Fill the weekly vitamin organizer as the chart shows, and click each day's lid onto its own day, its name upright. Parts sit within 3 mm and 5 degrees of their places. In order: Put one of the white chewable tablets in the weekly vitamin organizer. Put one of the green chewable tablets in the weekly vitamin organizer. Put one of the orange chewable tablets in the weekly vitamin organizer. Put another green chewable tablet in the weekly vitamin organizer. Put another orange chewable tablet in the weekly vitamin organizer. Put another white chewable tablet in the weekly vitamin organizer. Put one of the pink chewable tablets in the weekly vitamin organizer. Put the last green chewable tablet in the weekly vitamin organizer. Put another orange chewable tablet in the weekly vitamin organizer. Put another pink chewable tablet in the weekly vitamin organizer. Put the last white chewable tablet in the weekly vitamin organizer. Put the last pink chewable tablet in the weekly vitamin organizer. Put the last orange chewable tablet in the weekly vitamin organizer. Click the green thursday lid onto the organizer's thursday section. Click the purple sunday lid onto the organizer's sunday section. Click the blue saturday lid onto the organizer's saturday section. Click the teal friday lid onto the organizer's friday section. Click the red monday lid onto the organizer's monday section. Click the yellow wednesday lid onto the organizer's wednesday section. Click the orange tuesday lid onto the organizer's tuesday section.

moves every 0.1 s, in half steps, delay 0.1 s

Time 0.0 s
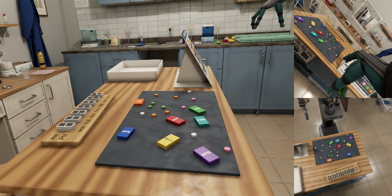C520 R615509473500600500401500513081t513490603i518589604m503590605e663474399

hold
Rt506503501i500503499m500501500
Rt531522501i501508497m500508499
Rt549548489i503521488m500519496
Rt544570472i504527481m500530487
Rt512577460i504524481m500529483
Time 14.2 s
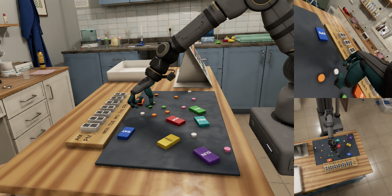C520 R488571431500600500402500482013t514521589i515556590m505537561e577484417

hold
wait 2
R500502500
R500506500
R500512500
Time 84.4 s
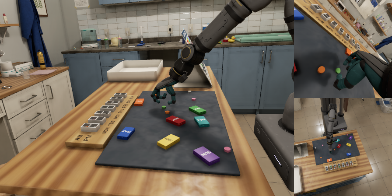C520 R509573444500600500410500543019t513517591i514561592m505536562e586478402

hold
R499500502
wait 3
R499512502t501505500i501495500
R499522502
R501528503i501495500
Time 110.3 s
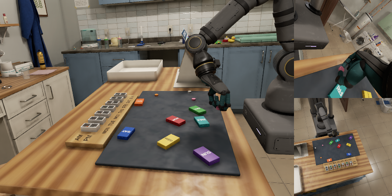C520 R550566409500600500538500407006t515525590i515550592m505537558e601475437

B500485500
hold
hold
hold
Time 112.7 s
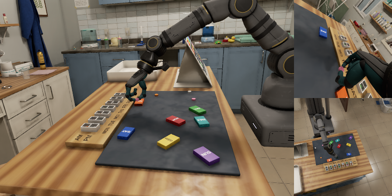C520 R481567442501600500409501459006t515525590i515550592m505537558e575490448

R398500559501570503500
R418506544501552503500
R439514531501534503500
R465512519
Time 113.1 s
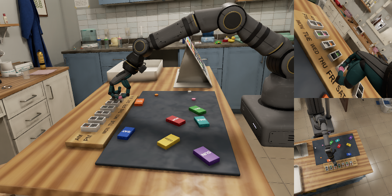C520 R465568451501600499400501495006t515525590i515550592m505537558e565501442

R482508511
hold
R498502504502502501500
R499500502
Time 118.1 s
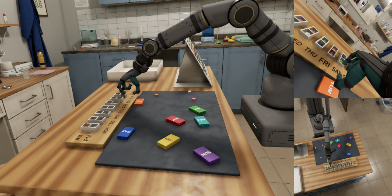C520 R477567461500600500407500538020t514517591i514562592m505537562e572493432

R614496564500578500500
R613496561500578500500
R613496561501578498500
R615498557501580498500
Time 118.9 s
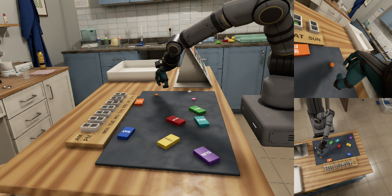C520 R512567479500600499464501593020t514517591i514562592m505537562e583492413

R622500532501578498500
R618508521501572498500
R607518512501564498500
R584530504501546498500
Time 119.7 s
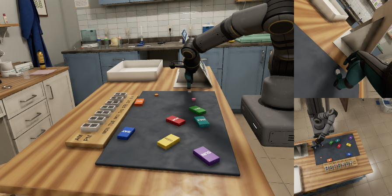C520 R541572485500600500523500597020t514517591i514562592m505537562e585498403

hold
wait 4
R497500501
hold
hold
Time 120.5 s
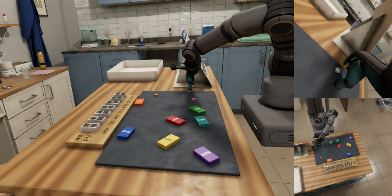C520 R542573485500600500523500597020t514517591i514562592m505537562e585498403

R499500502
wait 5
R499512502t501505500i500495500
R501524503
R501530503i501495500
R500526504i501495500
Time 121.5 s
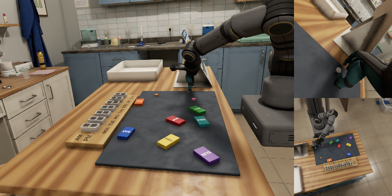C520 R541575485500600500523500597015t514520591i514559592m505537562e585499403

R499518502i501495500
R499510502t500501500i500495500
Rt500502500i500495500
Rt500503500i500495500
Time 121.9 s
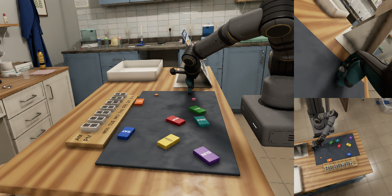C520 R541578485500600500523500597010t514523591i515553592m505537562e583500403

Rt500504500i501495500
Rt500499500i500499500
Rt500501499i500498499m500500499
Rt500501498m500500498
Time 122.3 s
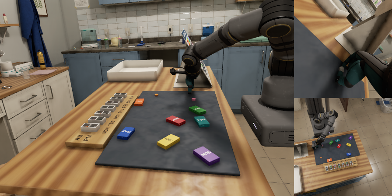C520 R542578485500600500523500597007t514525591i515550592m505537562e583500403

Rt500503499i500497499m500500497
hold
Rm500500498
Rm500500498
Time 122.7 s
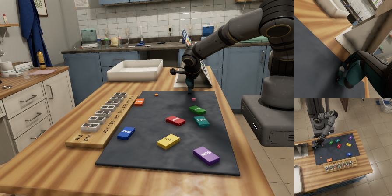C520 R541578485500600500523500597006t514525591i515550592m505537559e583500403

hold
hold
R497478503
R488456503500498500500
R456438510500482500500
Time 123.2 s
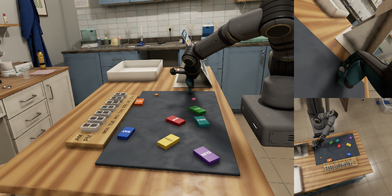C520 R541578485500600500523500597006t514525591i515550592m506537557e583500403

R419436513500464500500
R387452512500446500500
R369470503500434500500
R361486491499426502500
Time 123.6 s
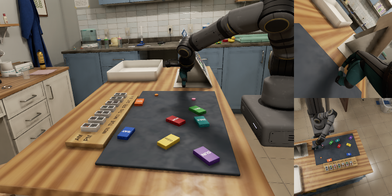C520 R532569486501600500510500600006t514525591i515550592m506537557e583496406

R359492481501424503500
R359496472501422503500
R359498466501422503500
R360498460499420502500
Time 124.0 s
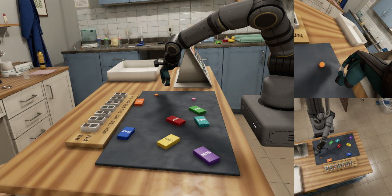C520 R511567484501600500471500596006t514525591i515550592m506537557e579494414

R362498456499420502500
R363498454498420504500e459512569
R363498452498422504500
R363498452498422504500
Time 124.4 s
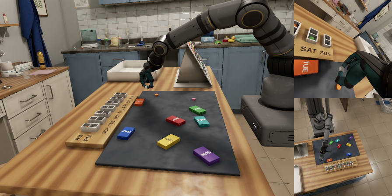C520 R490567478501600500435501576006t514525591i515550592m506537557e574494424

R364500451499422502500
R373502455499426502500
R387504459498434504500
R413512469497452503500
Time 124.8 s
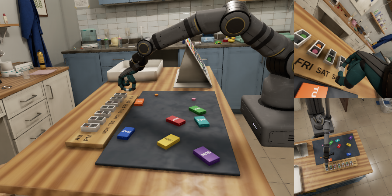C520 R469567470501600501410501544006t514525591i515550592m506537557e565501435

R439520479497470503500
R464520488
hold
hold
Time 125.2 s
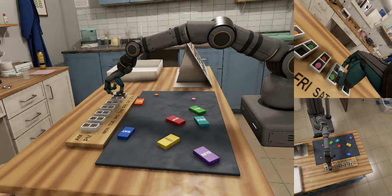C520 R458569466501600500403500525006t514525591i515550592m506537557e559511443

hold
hold
hold
hold
hold
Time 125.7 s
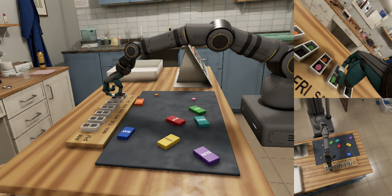C520 R457570466500600500403500524006t514525591i515550592m506537557e558513443

hold
R502504501
R500508500
R500510500
R500510500
hold
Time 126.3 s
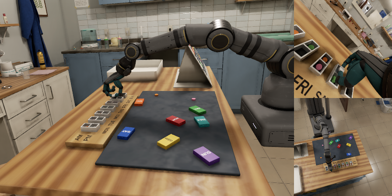C520 R457571466500600500403500524006t514525591i515550592m506537557e558513443

hold
hold
Rt501502499
Rt500501500i500499500
Rt500499500i500501500
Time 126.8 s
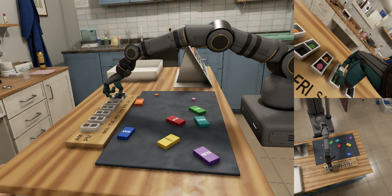C520 R457572466500600500403500524006t514525591i515550592m506537557e558513443

Rt500498500i500502500
Rt500497500i500503500
Rt499497500
Rt499495500i499508500m500500501
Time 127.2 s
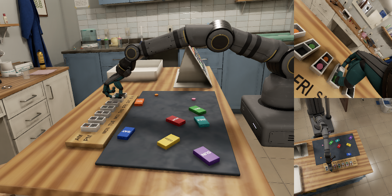C520 R457572466500600500403500524009t515523591i515551592m505537557e558513443

Rt499497500i498509500m500500503
Rt500499500i498508500m500500504
Rt500501500i499503500
Ri500499500m500500502
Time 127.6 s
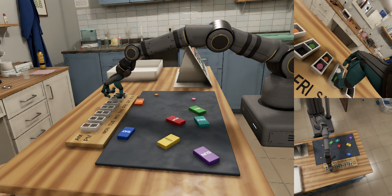C520 R457572466500600500403500524017t514519591i514560592m505537560e558513443

hold
Rm500500501
Rt500502499
Rt501502499
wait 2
R510482502500498500500t500498500i500503500
R525468503500494500500
R560464508500476500500
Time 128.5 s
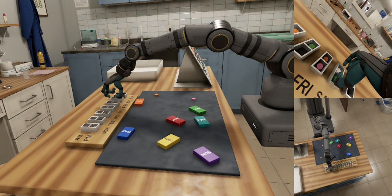C520 R457572466500600500403500524015t514520590i514559592m505537562e558513443

R595472509500458500500
R627484510500440500500
R647492506500430500500t500499500
R657496504500424500500
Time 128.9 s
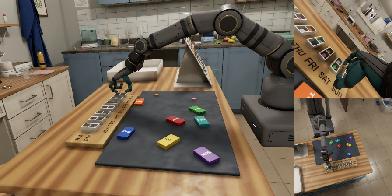C520 R468568467500600500400500507019t514518591i514562592m505537562e567498447

R659496503500422500500
R659496503500420500500
R659498503500420500500e584454528
R659498499499420497500e576462513
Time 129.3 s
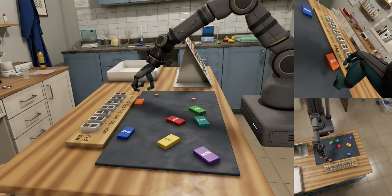C520 R492567468499600500405500469020t514517591i514562592m505537562e583485457

R659498494498422499500e567466502
R658500487499422497500
R655502479498424499500
R644510470499428497500
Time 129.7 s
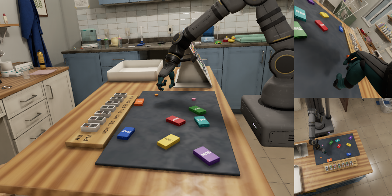C520 R516567468499600501425500433020t514517591i514562592m505537562e594479458

R626520461497436497500
R594532464497454497500
R562538471
R534530485
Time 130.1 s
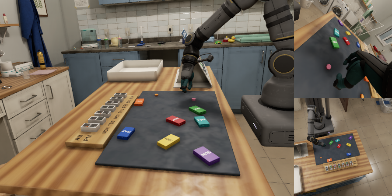C520 R536569463499600501452500412020t514517591i514562592m505537562e601476456

hold
R505508498
hold
hold
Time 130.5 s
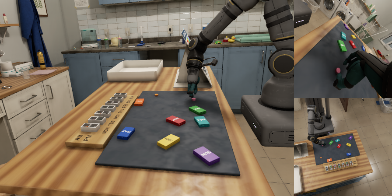C520 R541573461500600500457500410020t514517591i514562592m505537562e601476456

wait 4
R500510500t500505500i500495500
R498522499
R498528499i500495500
R497526501i501495500
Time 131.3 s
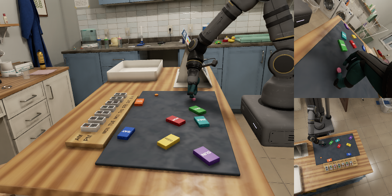C520 R541575460500600500457500410015t514520591i514558592m505537562e600477456

R499518502t500502500i501495500
Ri500495500
R500504500t500503500i500495500
Rt501503500i501495500
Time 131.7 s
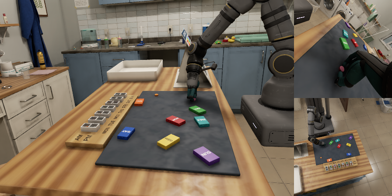C520 R540578460500600500457500410009t514523591i515553592m505537562e599478458

Rt501503500i501495500
Rt500500499i500499499
Rt500501498i500498498m500500498
Rm500500497
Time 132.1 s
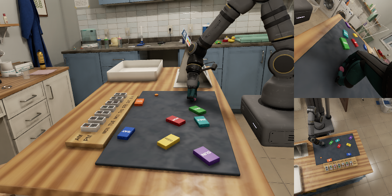C520 R540578460500600500457500410007t515524591i515550592m505537562e599478458

Rt500503499i500497499
Rm500500497
hold
hold
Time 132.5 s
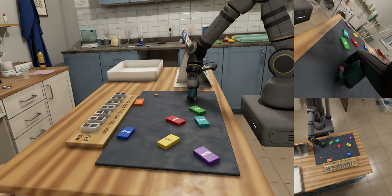C520 R540578460500600500457500410006t514525590i515550592m506537558e599478458

R496476505
R486452511500504500500
R457436531500520500500
R423436548500540500500
R391454560500558500500
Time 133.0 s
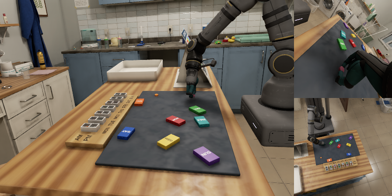C520 R539573462500600500455500411006t514525590i515550592m506537558e600477457

R369472559500572500500
R357486548500578500500
R350494539501582503500
R347498531501582503500
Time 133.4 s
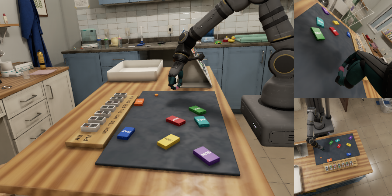C520 R521567470501600500428501430006t514525590i515550592m506537558e595479459

R345498525501584503500
R343500520501584503500
R342500517501584503500
R341500515501584503500
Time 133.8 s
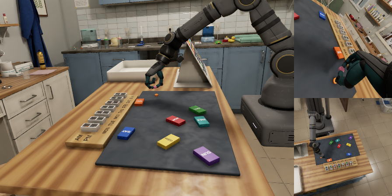C520 R498567475502600500406502467006t514525590i515550592m506537558e585484459

R342500513503582503500
R349500512503578503500
R362502507503570503500
R391510503505552504500
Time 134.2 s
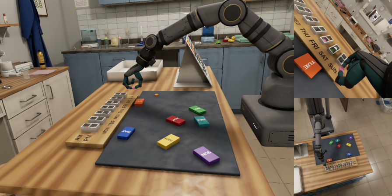C520 R475567478502600499400502510006t514525590i515550592m506537558e569496452

R424518498505534504500
R455520497
hold
hold
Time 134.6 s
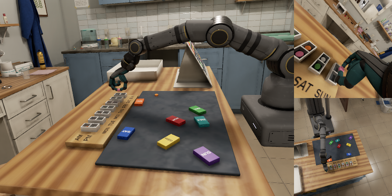C520 R460569478501600500405501532006t514525590i515550592m506537558e559511448

hold
hold
hold
hold
hold
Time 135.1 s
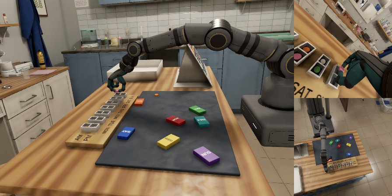C520 R459570478500600500406500533006t514525590i515550592m506537558e559512448

R502498501
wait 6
R502504501
R502508501
R501512498
